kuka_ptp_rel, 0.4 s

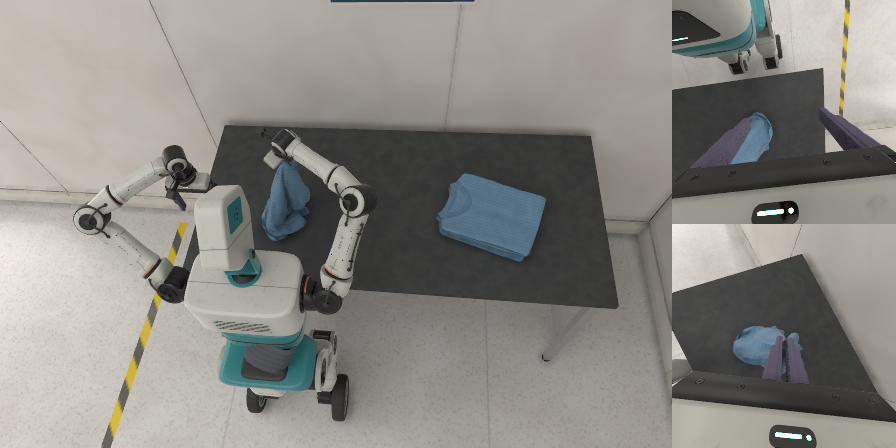R joints 142 19 -118 86 -52 62 2, 530 -16 1160, 41 29 -87, 79 -59 17, 7. L joints 154 44 -111 106 -40 104 -120, 314 202 1174, 0 0 -100, 0 100 0, 128. Torso joints 314. Base. Camera -527 -461 2553, 50 14 -86, 11 -99 -9

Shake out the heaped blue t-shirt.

R: PTP_REL {A1 1.46, A2 3.52, A3 2.33, A4 0.25, A5 0.57, A6 -0.59, A7 -0.70}
R: GRIP(7.6)
L: PTP_REL {A1 -0.01, A2 -0.05, A3 0.00, A4 -0.01, A5 0.01, A6 -0.02, A7 0.02}
